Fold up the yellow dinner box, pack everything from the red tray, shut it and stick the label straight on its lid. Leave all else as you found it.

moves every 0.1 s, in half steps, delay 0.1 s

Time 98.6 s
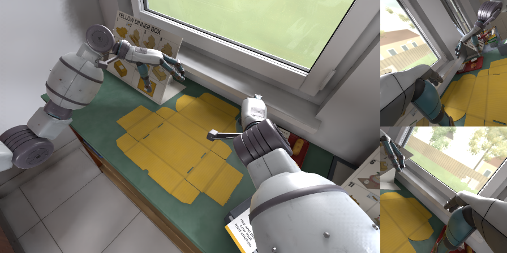C549 R547610351514591540530458585119t521486652i530630654m506630655e542564192 L478610400542591502409542495119t522514652i530370654m506370654e366637340

R484500518 L484500515 B494491499
R483500520 L482500518 B494490499
R483500523 L482500521 B494490499
R484500521 L482500521 B494490499
R480500523 L482500521 B493489500
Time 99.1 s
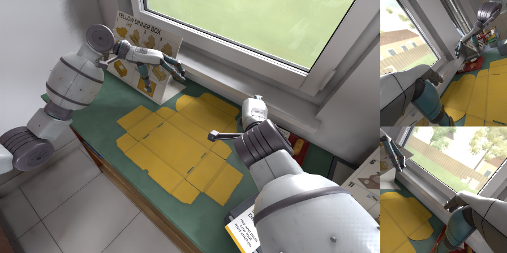C549 R547610350514591540530458586119t521486652i530630654m506630655e547567192 L479610400542591502409542496119t522514652i530370654m506370654e368636337

R480500523 L480500523 B492488500
R480500523 L480500523500498500500 B492488499
R479500524 L480498523 B492488498
R479500527 L477498525 B492488499
R477500528 L474500525 B492487499
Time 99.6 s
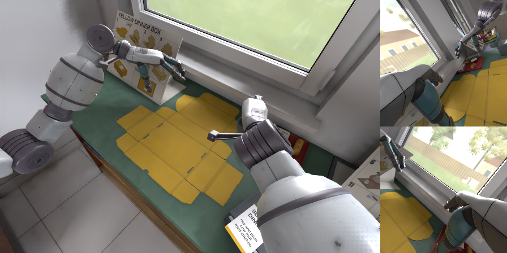C549 R547610350514591540530458586119t521486652i530630654m506630655e553571193 L479610400542591502409542495119t522514652i530370654m506370654e370635334

R479500527e504506530 L474502525 B492486499
R476500527500498500500 L477502525 B492486499
R477500528 L479500527 B491486499
R476502530 L474500528 B491486499
R476500530 L473500530 B491486499
